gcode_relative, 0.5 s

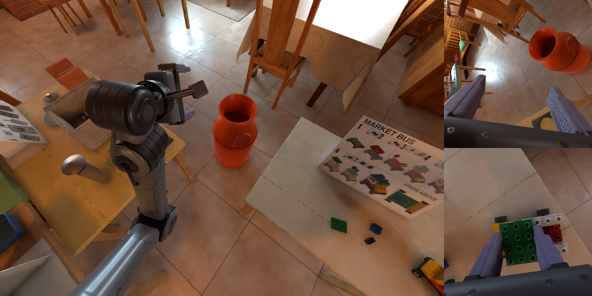R 23 -800 111, 15 -30 -94, -90 -44 0, 47. L 540 74 481, 74 -27 -61, -64 -2 -77, 94. Base. Camera 222 -3 798, 44 -2 -90, -5 -100 0

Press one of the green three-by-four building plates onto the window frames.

T1 G91 G1 X-0.1 Y1.7 Z-5.7 A0.0 B0.0 C0.0 S36.9
